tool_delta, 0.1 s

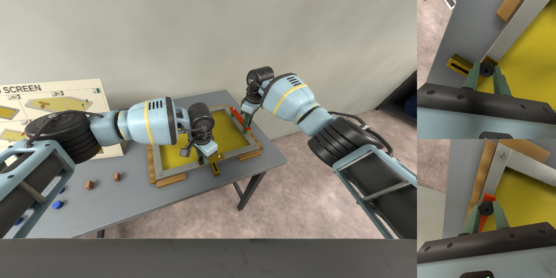R 182 431 489, 0 100 0, -61 0 -79, 27. L -23 470 315, 0 100 0, -66 0 75, 27. Base. Head 0 48. Camera 519, 0 74 67, 100 0 0

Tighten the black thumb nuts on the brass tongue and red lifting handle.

R501501500500500502494 L500501499499499502494 B500500500 E500500
